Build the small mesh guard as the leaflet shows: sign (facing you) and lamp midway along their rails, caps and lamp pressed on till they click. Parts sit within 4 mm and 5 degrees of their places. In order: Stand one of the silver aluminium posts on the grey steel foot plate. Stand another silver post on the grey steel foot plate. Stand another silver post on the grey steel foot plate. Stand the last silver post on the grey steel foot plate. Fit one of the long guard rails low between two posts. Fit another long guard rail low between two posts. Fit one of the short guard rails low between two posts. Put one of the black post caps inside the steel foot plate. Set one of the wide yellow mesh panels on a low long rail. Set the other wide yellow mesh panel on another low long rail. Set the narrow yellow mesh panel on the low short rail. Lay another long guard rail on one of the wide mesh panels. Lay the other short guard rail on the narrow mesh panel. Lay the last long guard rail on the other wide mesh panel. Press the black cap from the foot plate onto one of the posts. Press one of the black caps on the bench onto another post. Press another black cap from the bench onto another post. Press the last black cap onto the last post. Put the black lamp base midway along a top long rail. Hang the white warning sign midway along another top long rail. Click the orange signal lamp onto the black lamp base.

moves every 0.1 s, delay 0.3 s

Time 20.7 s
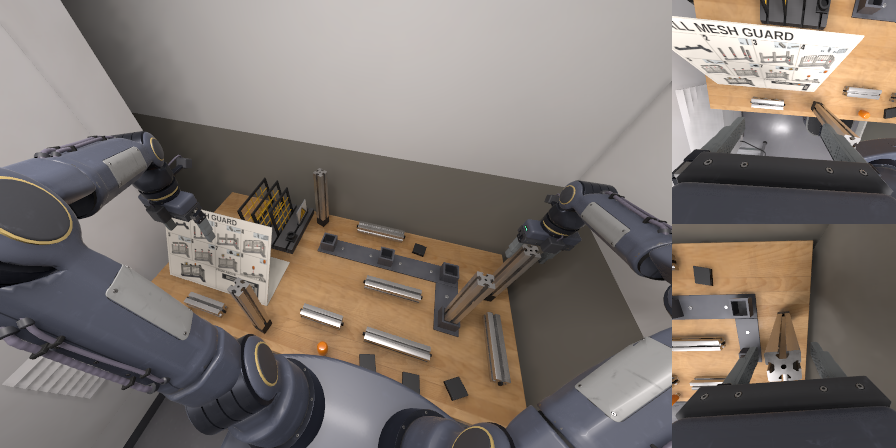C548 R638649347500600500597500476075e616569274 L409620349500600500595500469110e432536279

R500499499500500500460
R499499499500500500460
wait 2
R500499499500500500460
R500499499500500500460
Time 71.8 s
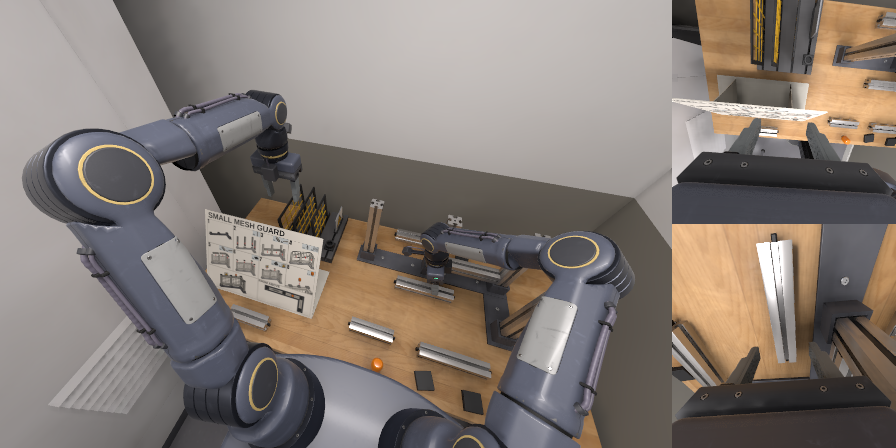C548 R587690349525596489531502595070e601584301 L466612375500600500595500470065e438541302

hold
hold
R501500499
R502500499
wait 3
R500512500501500499500
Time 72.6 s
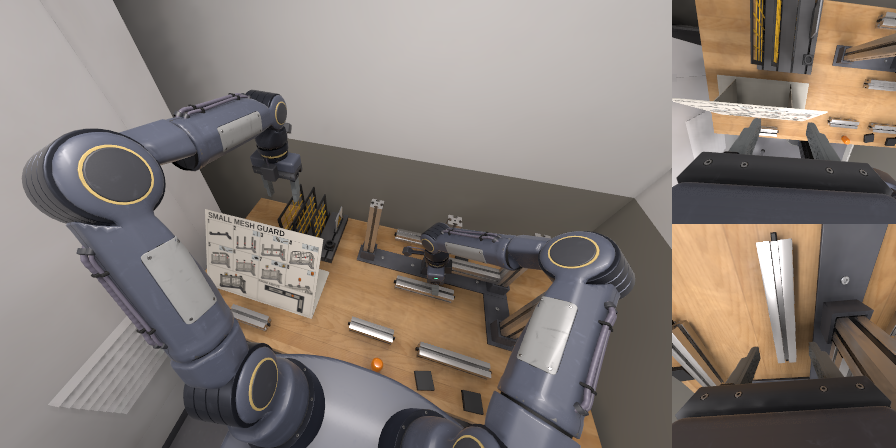C548 R588690349525596490531502595070e601584301 L466612375500600500595500470065e438541302

R500525500502499499500
R499531500502499499500
R500530499
R500525499
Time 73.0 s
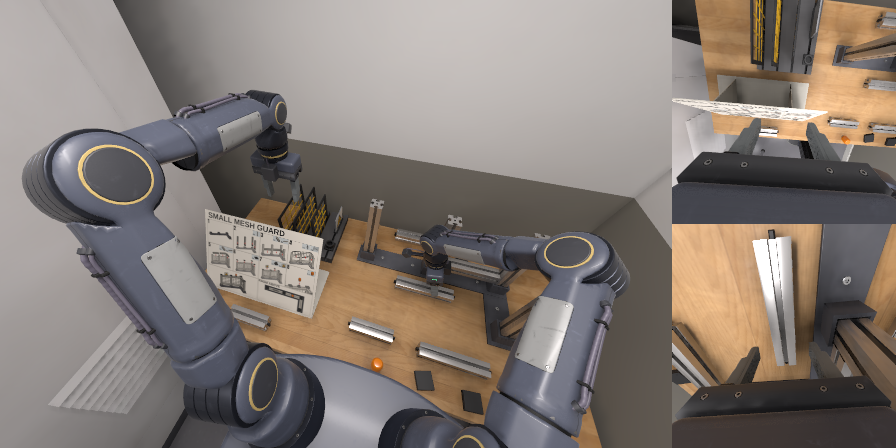C548 R588694349526596490531501595070e601585302 L466612375500600500595500470065e438541302

R500519499
R500511499
hold
hold
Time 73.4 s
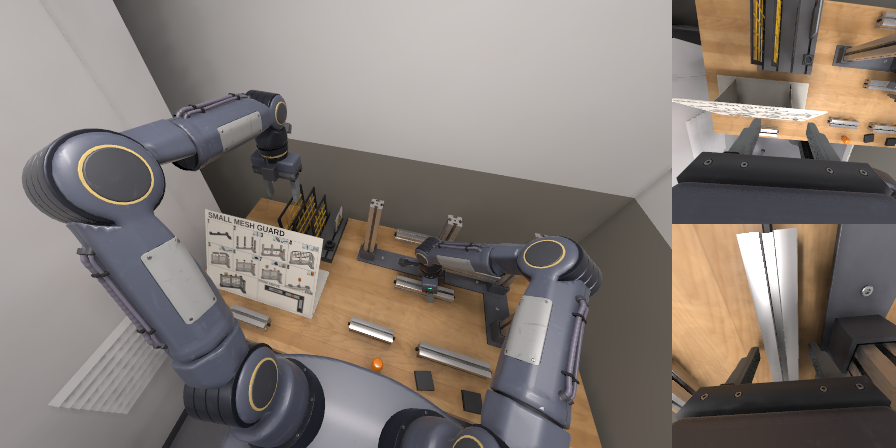C548 R588706349527596492531500595070e599593305 L466612375500600500595500470065e438541302

R500499499500500500460
R500499499500500500460
R499500499500500500460
R500500499500500500460
R500499499500500500460
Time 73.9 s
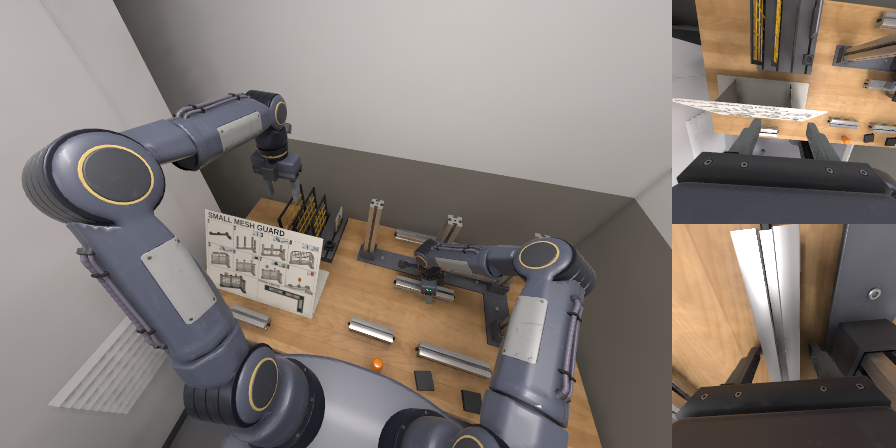C548 R588708349527596492531500595070e599595306 L466612375500600500595500470065e438541302

R500499499500500500460
hold
hold
hold
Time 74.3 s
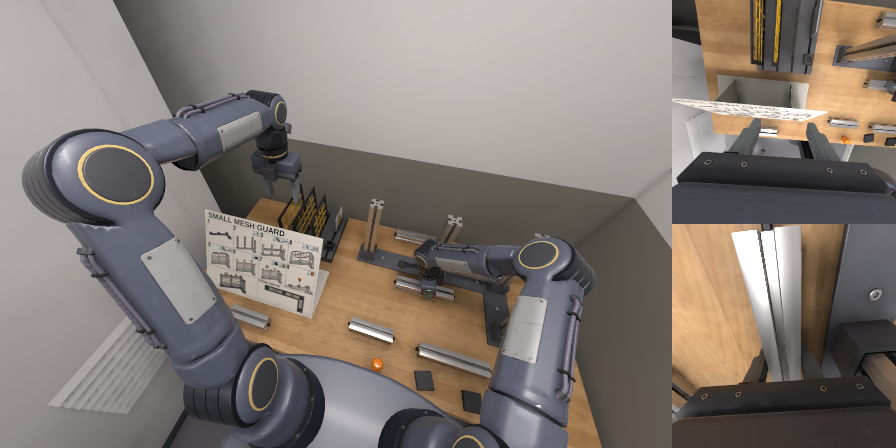C548 R588708349527596492531500595040e599595306 L466612375500600500595500470065e438541302

hold
R500482499e505491494
R500465499
R500453500
R500448499
R500446499
R500447499
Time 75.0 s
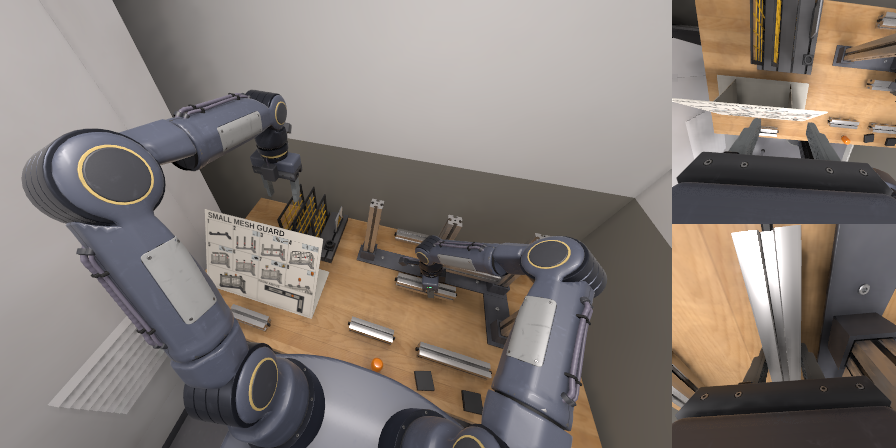C548 R588701349527596492531500595040e600591304 L466612374500600500595500470065e438541302

R499447500e502474482
R499448499
R500447499
R500446500
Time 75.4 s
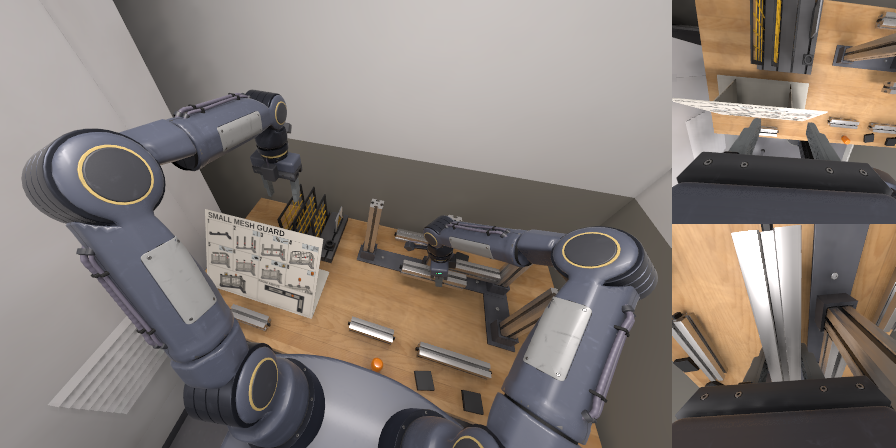C548 R588679349527596492531500595040e600576297 L466612375500600500595500470065e438541302

R499447501
R497448504
R494451508
R491452514e490495502
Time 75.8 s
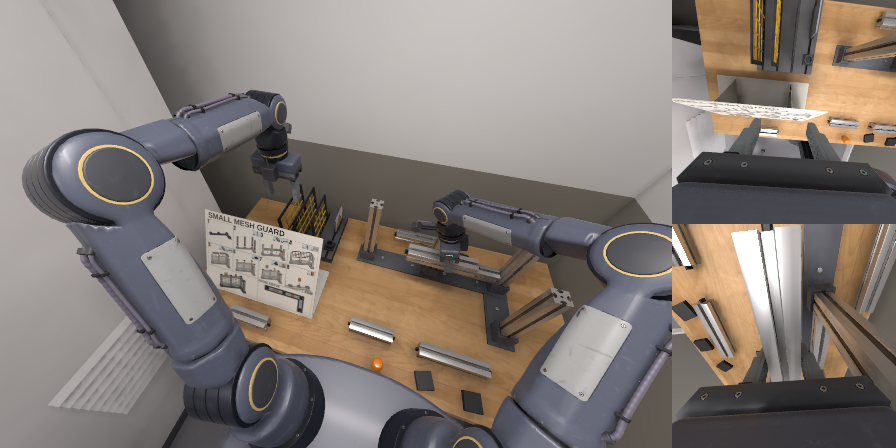C548 R588656349527596492530500595040e600565289 L466612375500600500595500470065e438541302

R486464524
R480474535
R476482541
R475485542
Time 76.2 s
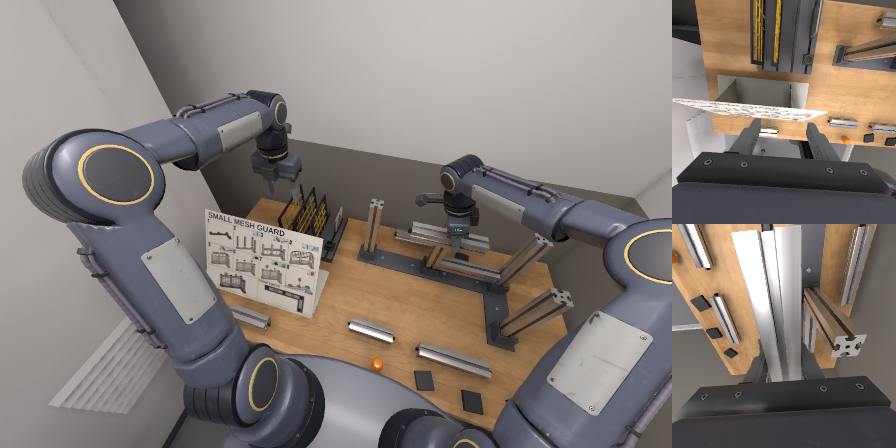C548 R585634353527596492531500595040e596560286 L466612375500600500595500470065e438541302

R477491540
R481499535
R488511521
R496519506
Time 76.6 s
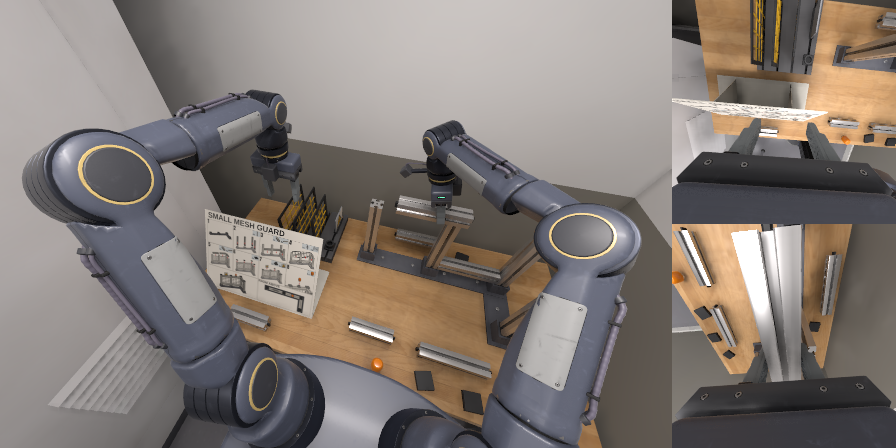C548 R575625370526596491531501595040e583567300 L466612375500600500595500470065e438541302

R501513500
R502504499
hold
hold
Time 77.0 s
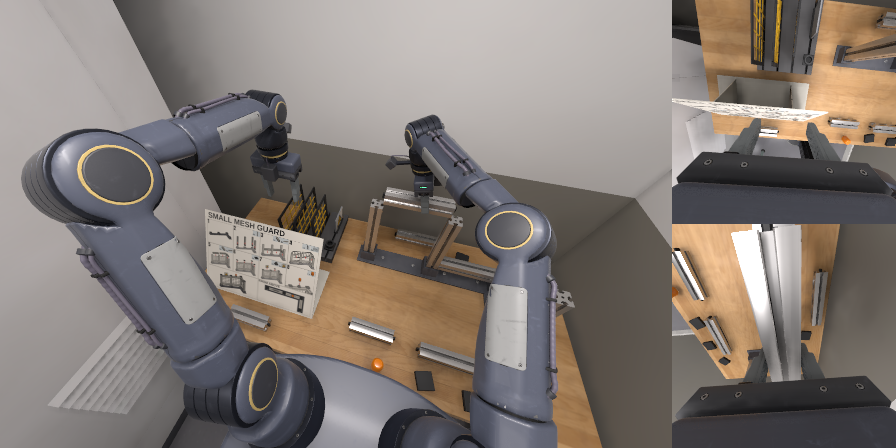C548 R570630380527596491531500595040e573576309 L466612374500600500595500470065e438541301

R500498498
hold
hold
hold
hold
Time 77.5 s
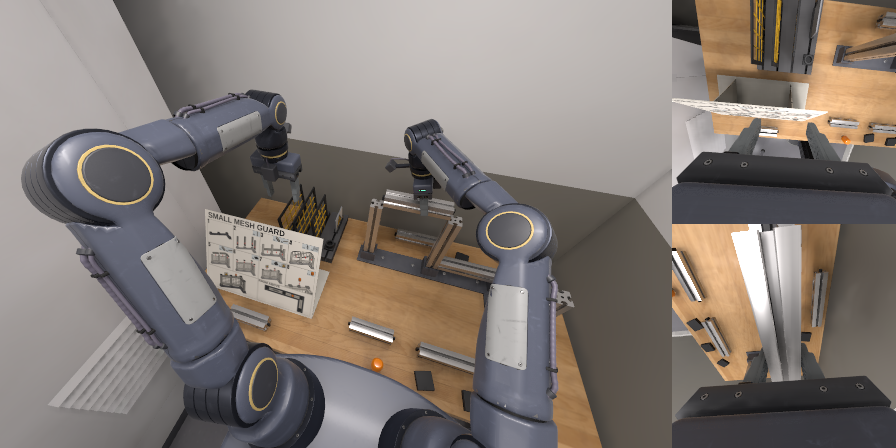C548 R570631380527596491531500595040e573576309 L466612374500600500595500470065e438541302

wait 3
R501503498
R501508498501501501500
R501511499
R500511499
R500512498
R500511498
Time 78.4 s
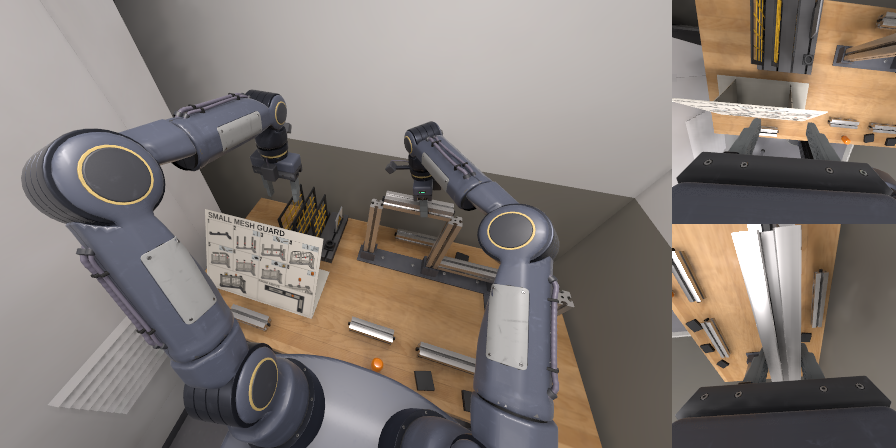C548 R570633380526596492531500595040e575576309 L466612374500600500595500470065e438541302

R501506499
hold
R500498498
hold
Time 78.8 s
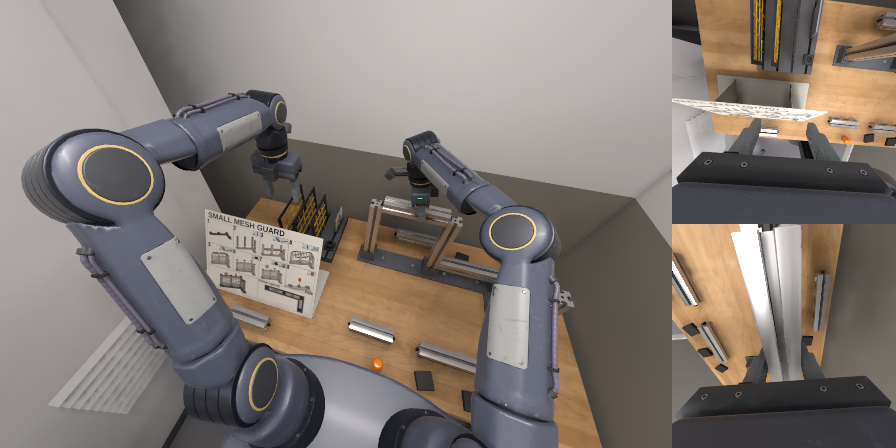C548 R570639380526596492532499595040e576578309 L466612374500600500595500470065e438541302

R500500498
R500514499
R500530499e505514506
R501539499e507519507
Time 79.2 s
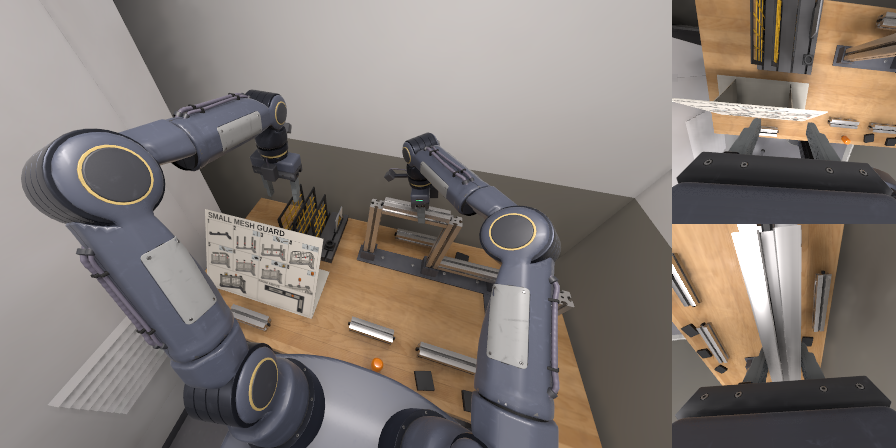C548 R570639380526596492532499595040e576578309 L466612374500600500595500470065e438541302

R501541499
R500541499
R500542499
R500541499
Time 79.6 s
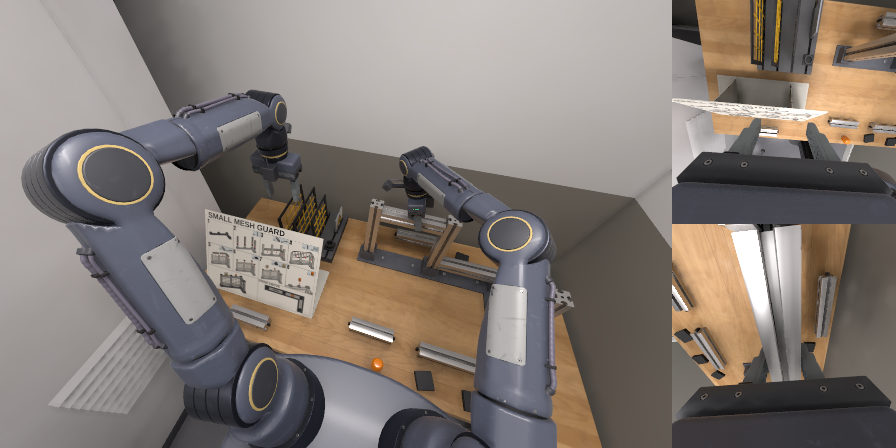C548 R570649381526596492532500595040e578583311 L466612374500600500595500470065e438541302

R500542498
R500542499
R500540499
R500536499
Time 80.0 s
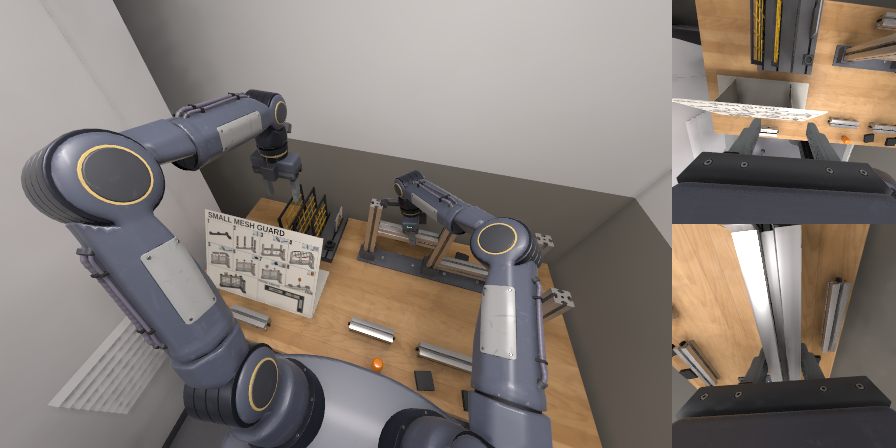C548 R570670381526596492532500595040e578591314 L466612374500600500595500470065e438541302

R500529499
R500521499e499519504
R501512499
R501505499
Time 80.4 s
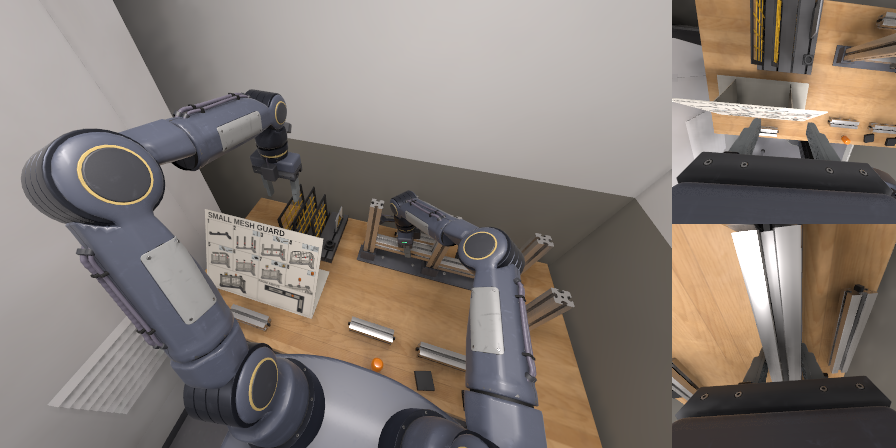C548 R570688380526596492532500595040e577601317 L466612374500600500595500470065e438541302

R500501499
hold
hold
R500502499500500500520
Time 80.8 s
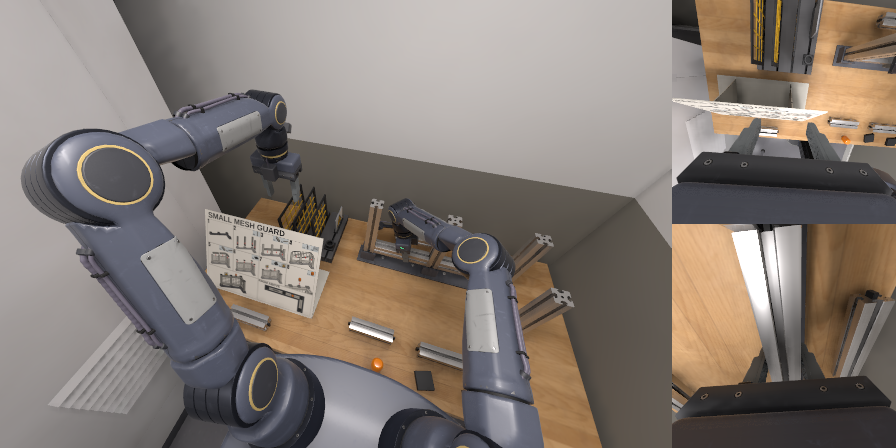C548 R570695381526596492532500595040e577606318 L466612374500600500595500470065e438541302

hold
hold
hold
hold
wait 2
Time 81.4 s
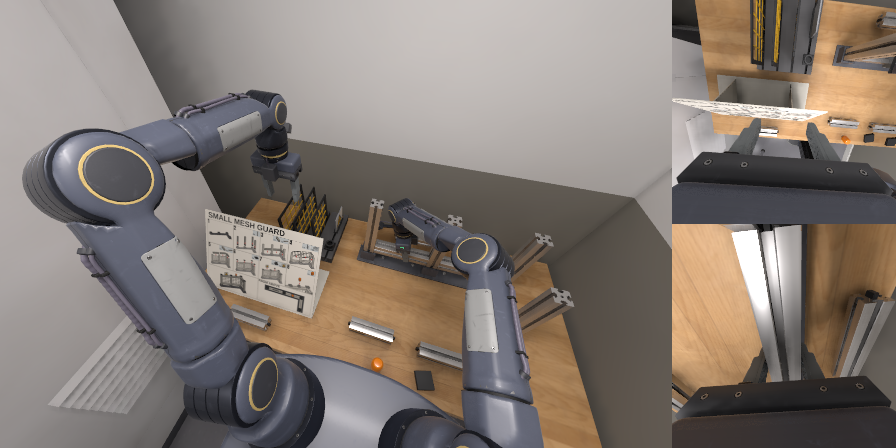C548 R570695381526596492532500595040e577606318 L466612375500600500595500470065e438541302

hold
hold
R501482499
R501463499
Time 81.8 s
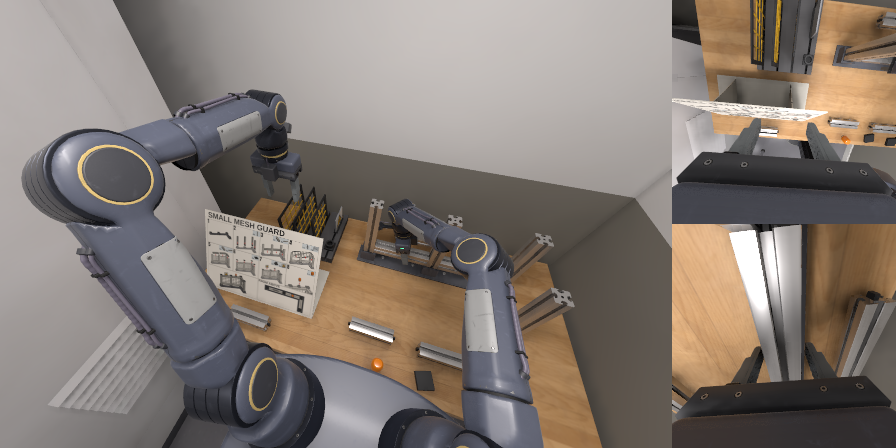C548 R570696381526596491532500595060e577606318 L466612374500600500595500470065e438541302

R500450499
R500448498
R500447498
R500447498
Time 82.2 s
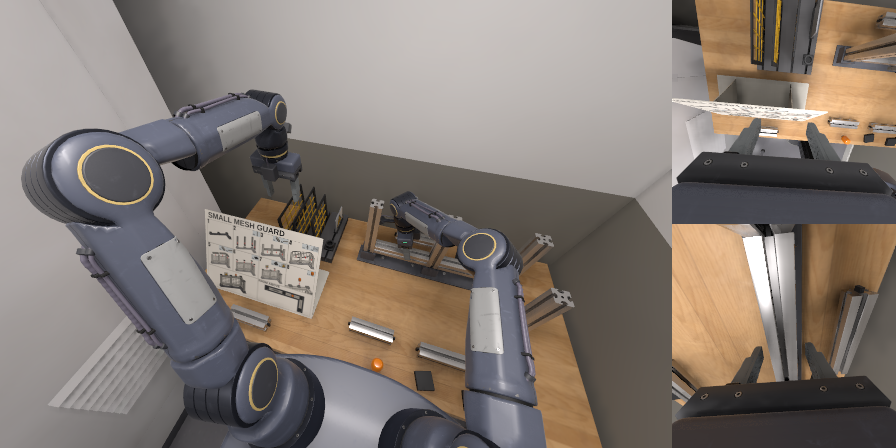C548 R570685381526596492532500595060e578601317 L466612374500600500595500470065e438541302

R500446499e500480493
R500446498500500500510
R497449493
R492457486500500501500
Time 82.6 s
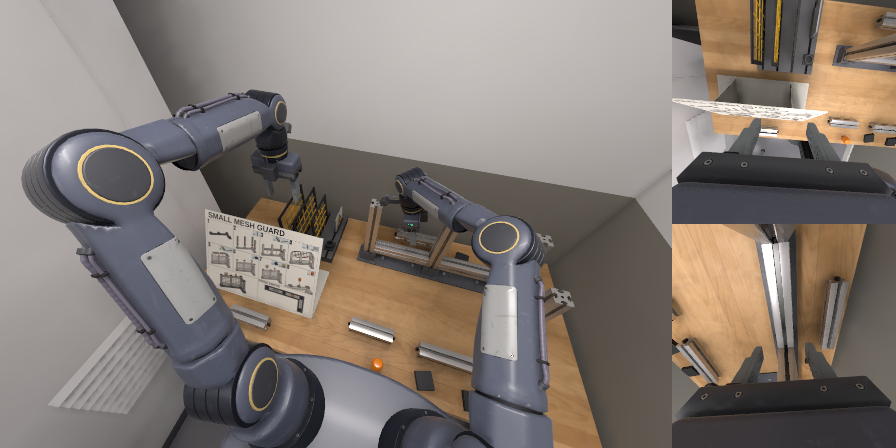C548 R570662381526596492532500595060e578588313 L466612374500600500595500470065e438541302

R484483474501500502500
R477510463501500503500
R476522459501500503500
R475524459501501503500e512490488
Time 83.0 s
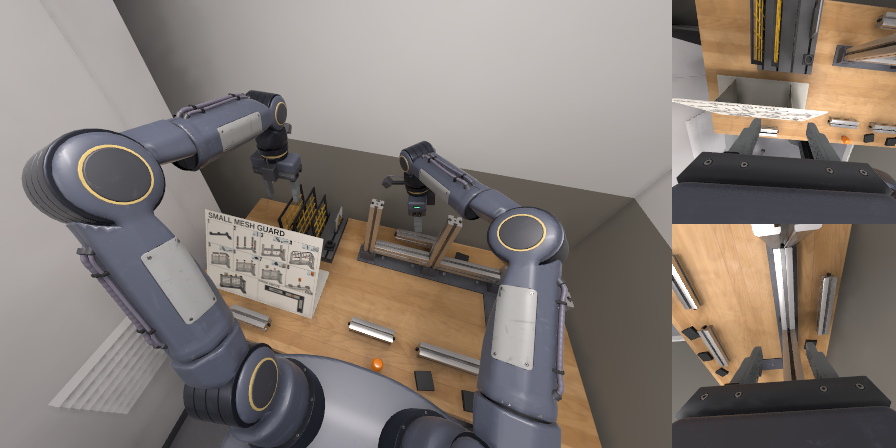C548 R568643377525597492531499595069e579578309 L466613374500600500595500470065e438541302

R473524458500501503500e510493491
R473524458500500504500
R473524458501500504500
R474524458501500504500
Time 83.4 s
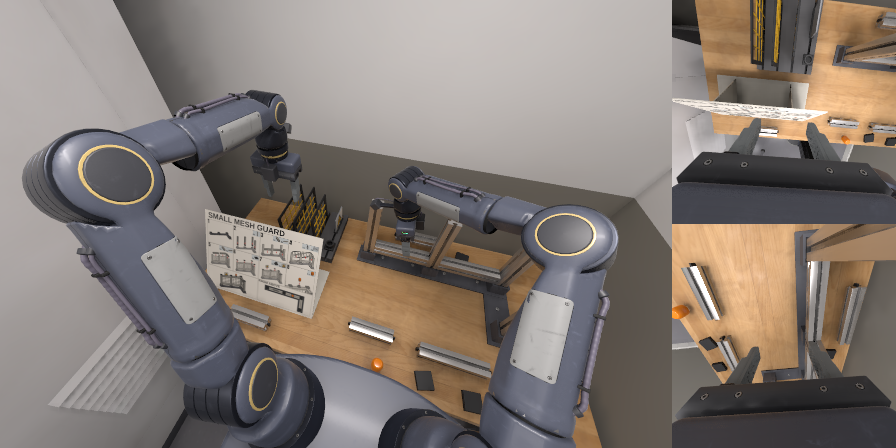C548 R558651362522597494532499595070e584569302 L466612375500600500595500470065e438541302

R474523458501500504500
R474524458500500503500
R474524458500500503500e493503504
R474523460501500504500e492504506
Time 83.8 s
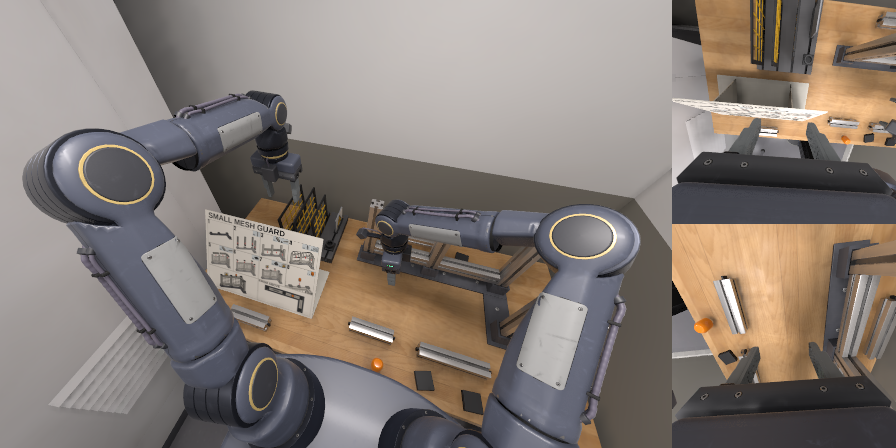C548 R544663342516599496532499595070e586566299 L466613375500600500595500470065e438541302

R474526461501500504500e487505509
R478528465e483509513
R486528477500500502500e485513513
R494525489e489513512
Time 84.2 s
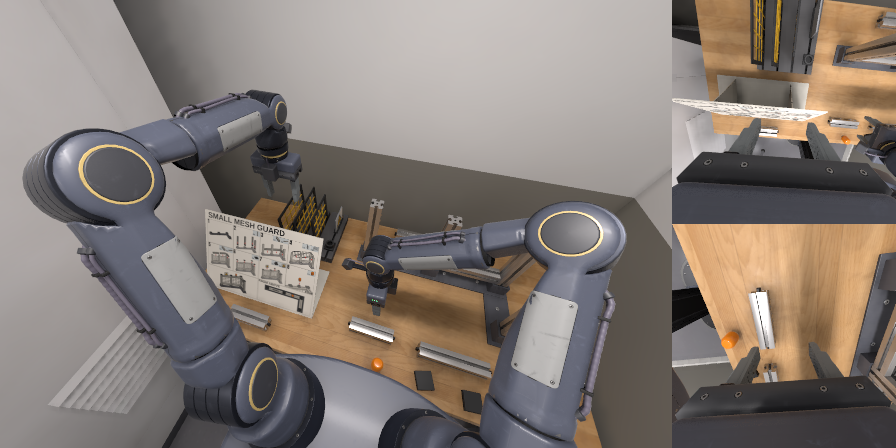C548 R533674324511599497532499595070e582566300 L466612375500600500595500470065e438541302

R499515496e495508507
R500504498e499504503
R500500499
hold
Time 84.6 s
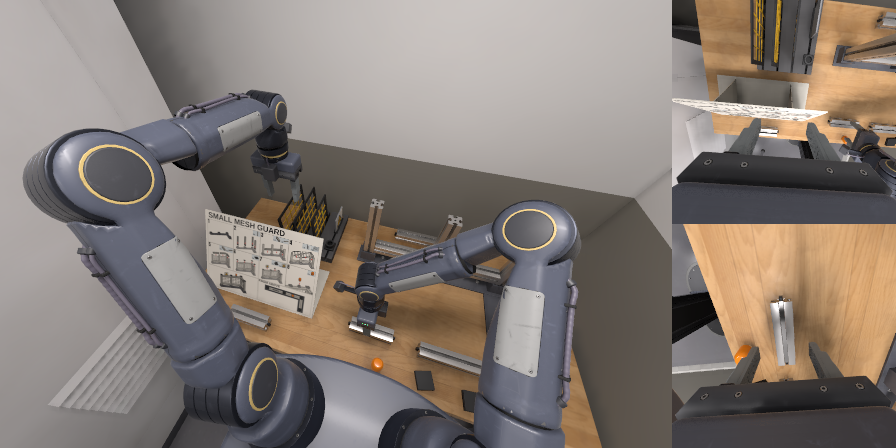C548 R527686316509600497532500595070e576571306 L466612375500600500595500470065e438541302

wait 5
R500500500
hold
hold
hold
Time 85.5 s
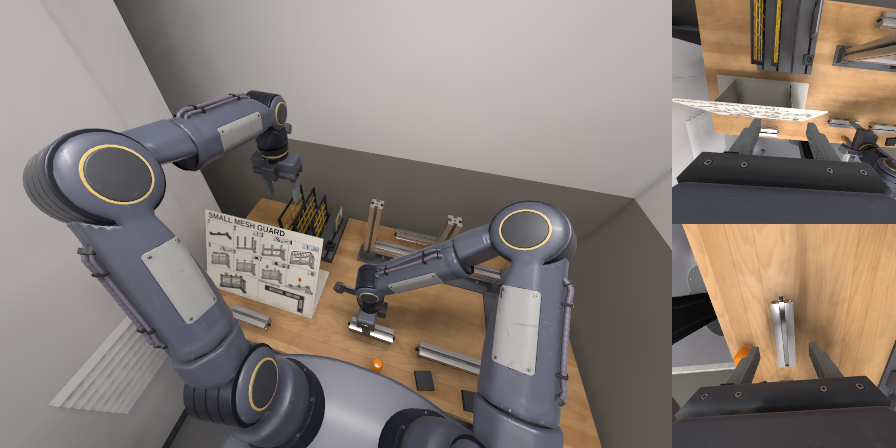C548 R527686316509600497532500595070e576572306 L466613375500600500595500470065e438541302

R501511499
R501524500
R500529500
R500528499
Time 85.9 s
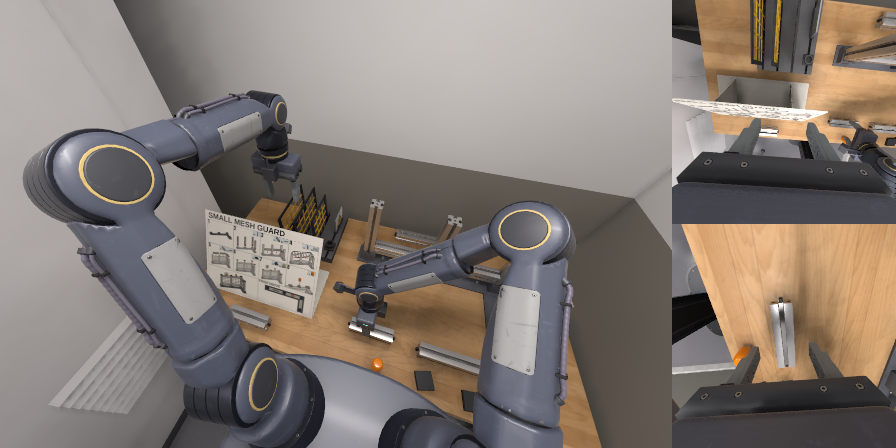C548 R527687316509600497532500595070e575572306 L466613375500600500595500470065e438541302

R500525499
R500518499
R501509499
R500503499
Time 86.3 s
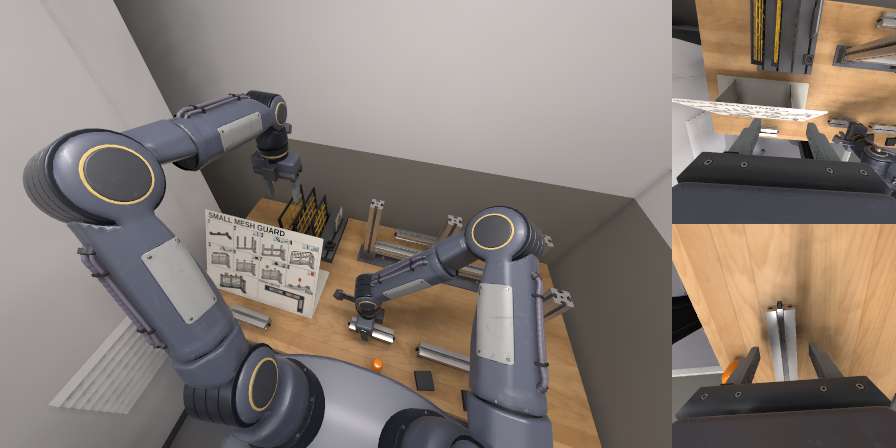C548 R527700316509600497532500595070e571579311 L466613375500600500595500470065e438541302

hold
R501499499500500500460
R501499499500500500460
R501499499500500500460
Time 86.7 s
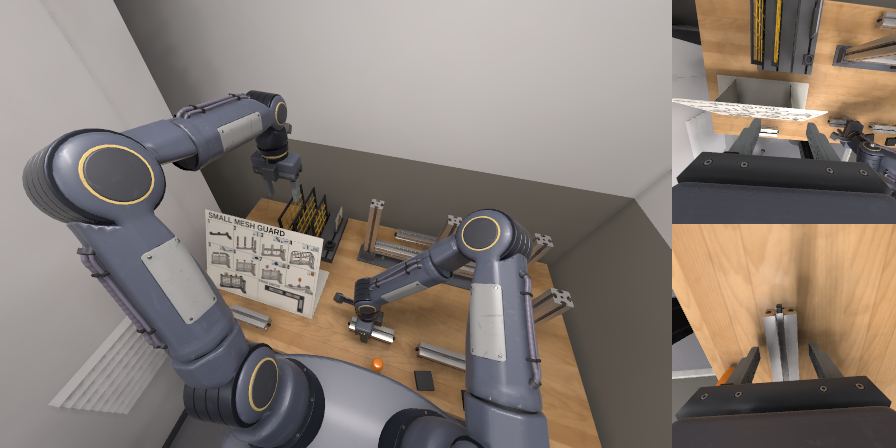C548 R527703316509600497532500595070e570583313 L466613375500600500595500470065e438541302

R500499499501500500460
R500499499501500500460
R500500499500500500460
hold
hold
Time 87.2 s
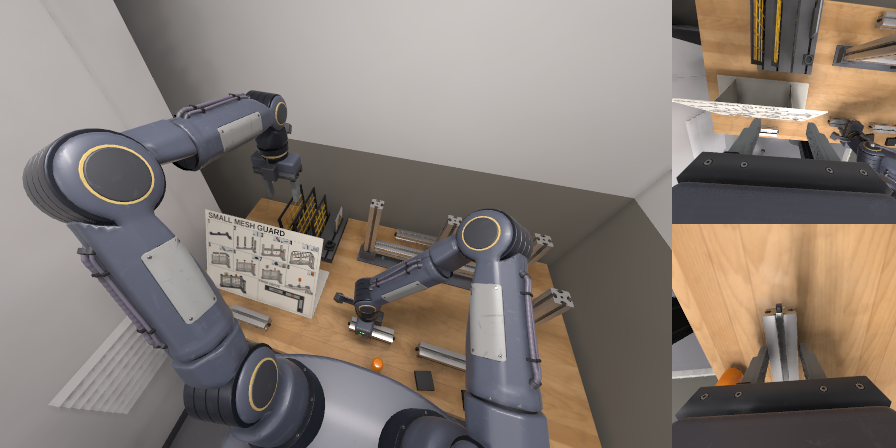C548 R527703316509600497532500595040e569583313 L466613375500600500595500470065e438541302

R501483499e509490494
R503466499500501500500e516479487
R510456501500504500500
R518453502500507500500
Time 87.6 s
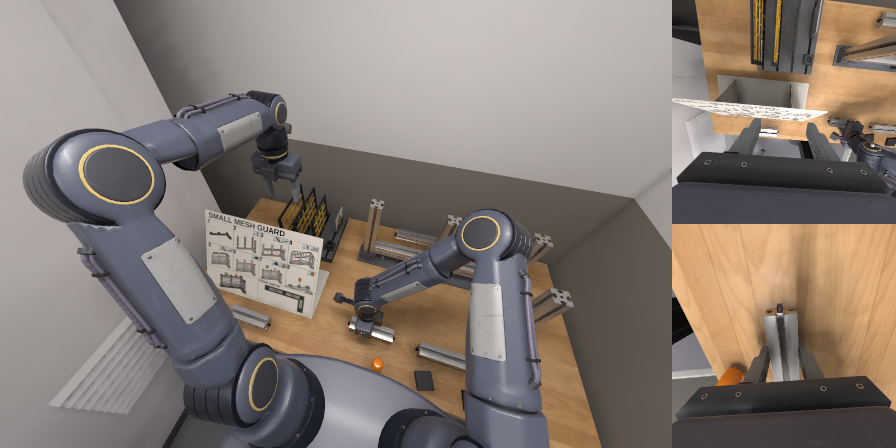C548 R527703316509600497532500595039e569583313 L466613375500600500595500470065e438541302

R528458503500510500500
R536463505500513500500
R541468506500515500500
R543471507500516500500
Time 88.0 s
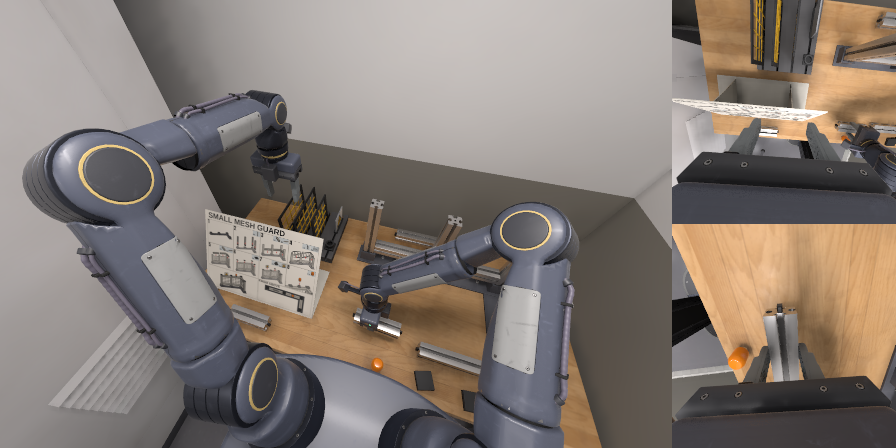C548 R531686317509600497538500593039e578571305 L466612375500600500595500470065e438541302

R544472506500517500500
R543472507500517500500e523487467
R542472506500516499500e519490469
R544471507500517499500e515489470
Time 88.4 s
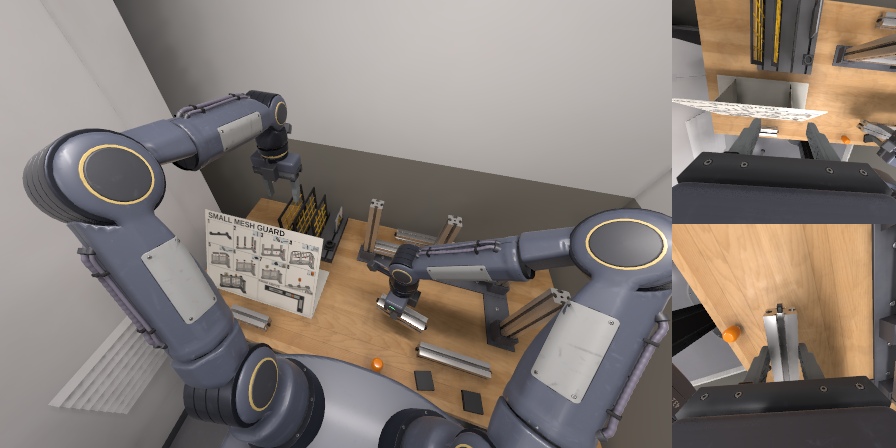C548 R548671320508600495557500582039e592560290 L466612375500600500595500470065e438541302

R543472507500517500500e510490473
R543472507500516500500
R543472506500516500500
R544470507500517500500
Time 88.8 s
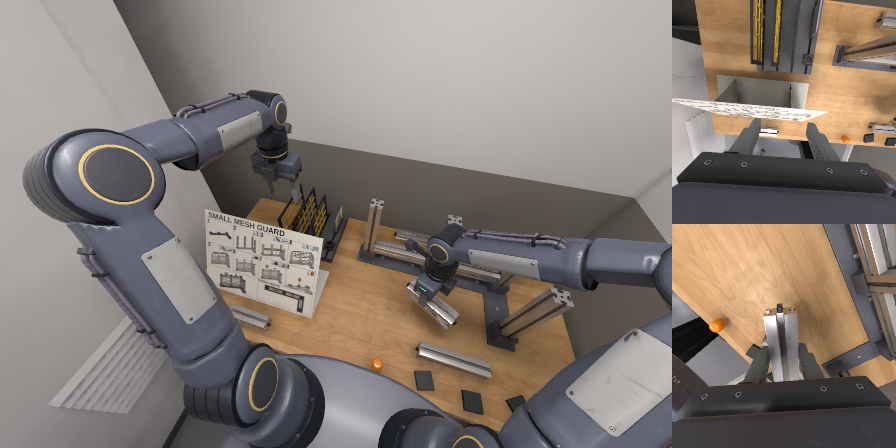C548 R568659323506600493576500565039e600554275 L466612375500600500595500470065e438541302

R543471507500517499500
R542472507500516499500
R543471507500516500500
R543472506500517500500
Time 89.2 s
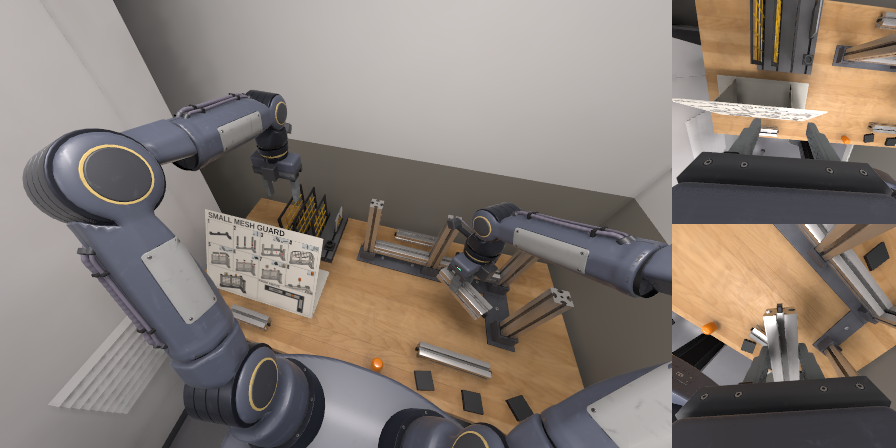C548 R587647327503600492590500543039e603551265 L466612375500600500595500470065e438541302

R542472507500517499500
R542472507500516499500
R542472507500516500500
R543472507500517500500
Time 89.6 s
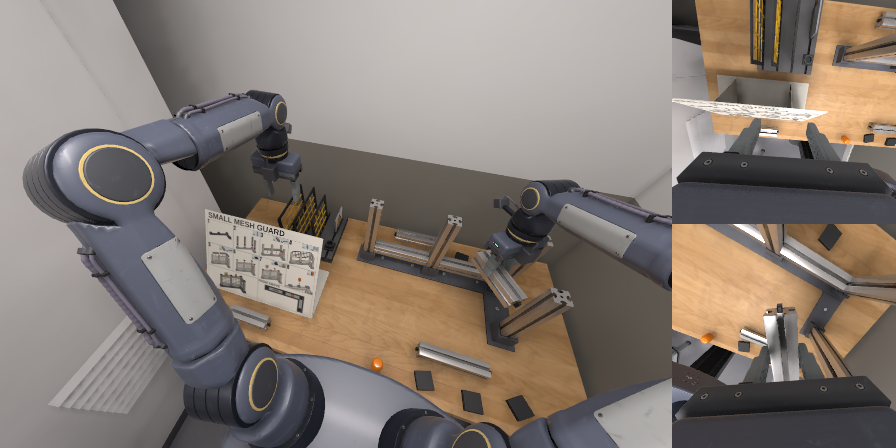C548 R606634330501600491598500519039e604550261 L466612375500600500595500470065e438541302

R543473507500516500500
R543475506500516499500
R539493506500515499500e512520517
R534511506500514499500
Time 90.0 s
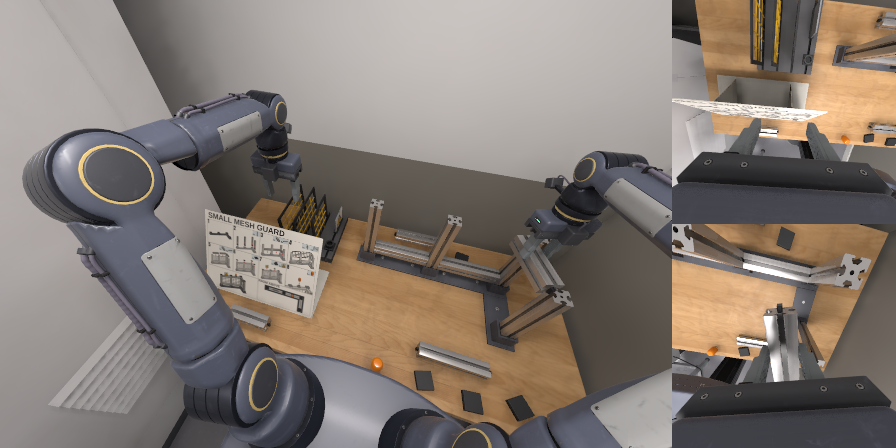C548 R624622333499600491600500494039e606552263 L466612375500600500595500470065e438541302

R520523503500508500500
R507524500
R500514499
hold
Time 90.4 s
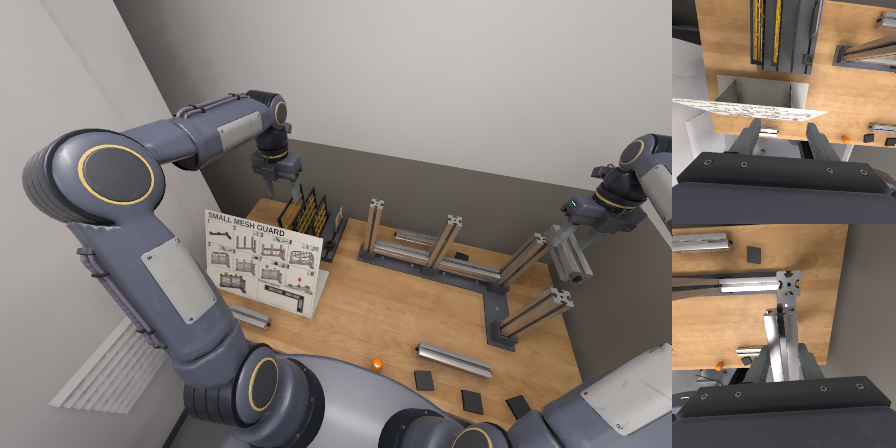C548 R642619336497600491596500471039e611560270 L466612375500600500595500470065e438541302

hold
hold
hold
hold
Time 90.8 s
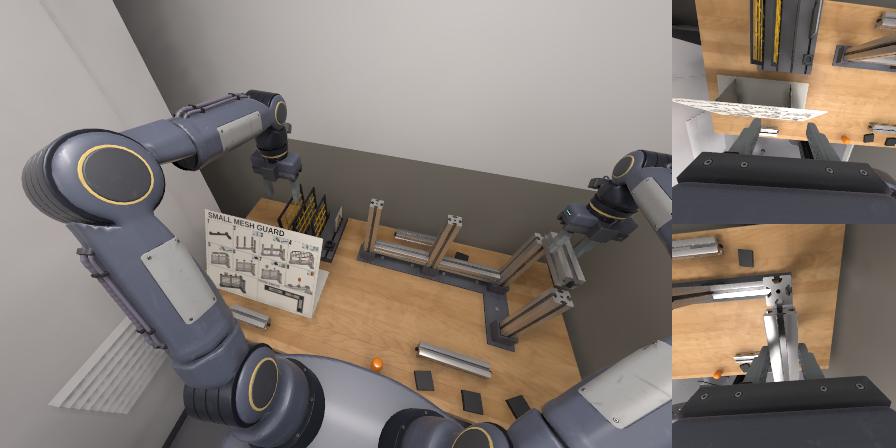C548 R644626337497600491595500469039e612562271 L466612375500600500595500470065e438541302

hold
hold
hold
R498498498
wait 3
R499502499500501500500
R499506499
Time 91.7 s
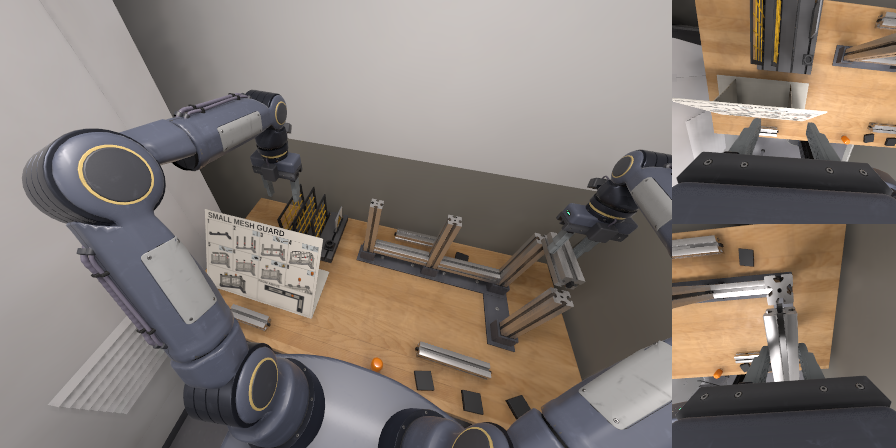C548 R643626336497600491595500470039e612562270 L466612375500600500595500470065e438541302

R499508499
R499508499
R499509499
R500509499
R500509499
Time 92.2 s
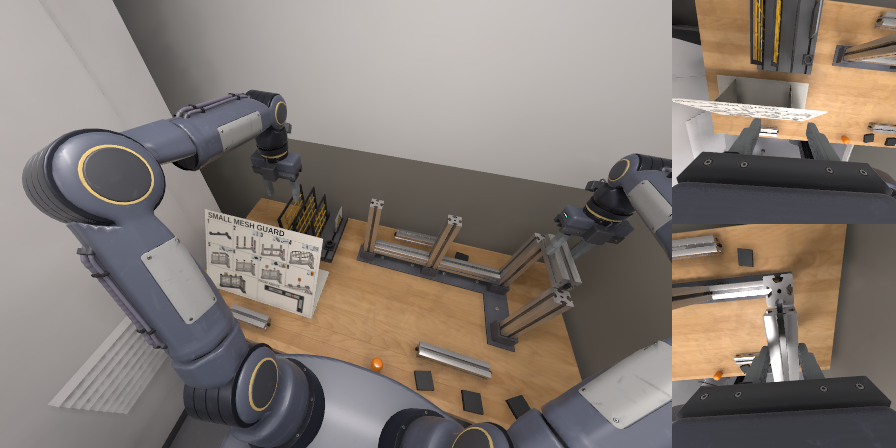C548 R643629336497600491595500469039e612562270 L466612375500600500595500470065e438541302

R499508499
R499504499
R499500499
hold
